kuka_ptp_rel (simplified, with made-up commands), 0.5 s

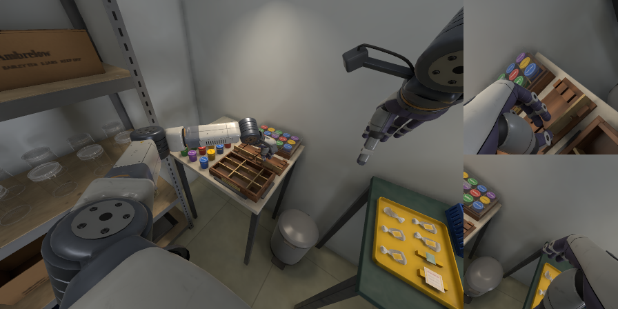R joints 117 21 -85 100 -99 93 -101, 519 0 336, 0 0 -100, 100 0 0, 96, tips 15 -12 123, 21 106 124, 4 106 125, -13 107 122, -28 104 102. L joints 67 58 -71 101 53 -57 37, 626 273 73, 10 1 -100, -98 19 -9, 11, tips 15 -34 124, 24 -60 125, 7 -60 126, -10 -40 66, -21 -39 60. Torso joints 643. Base. Camera 115 54 544, 58 49 -65, 64 -77 0

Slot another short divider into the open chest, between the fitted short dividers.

L: PTP_REL {A1 -0.17, A2 -4.70, A3 -0.02, A4 -3.30, A5 -3.85, A6 -5.44, A7 8.39}
L: GRIP(10.8)
